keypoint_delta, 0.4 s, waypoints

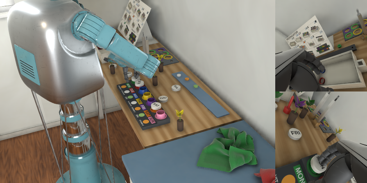R -106 915 1658, 1 100 3, 66 -3 75, 52, tips 15 12 125, 20 79 125, 4 79 124. L -353 739 2035, 0 100 0, -66 0 -75, 47, tips 15 -16 125, 21 -78 126, 4 -78 126. Base. Camera 983, -4 52 85, 100 8 0

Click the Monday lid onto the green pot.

R501508500493497490499502497t500500500i501503501m501504502 L501501501503499504497500497t500501500i500500500m500500500 B500500500
